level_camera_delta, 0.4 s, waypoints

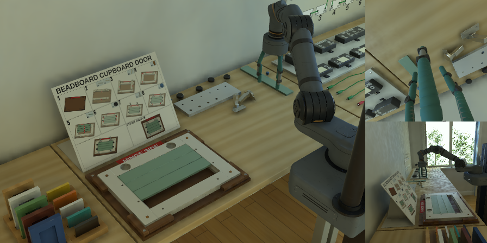R 364 1049 1766, 1 100 -1, -65 -1 -76, 83. Base. Camera 1906, 0 58 82, 100 0 0

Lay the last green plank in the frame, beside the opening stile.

R540526558502522500500 B500500500
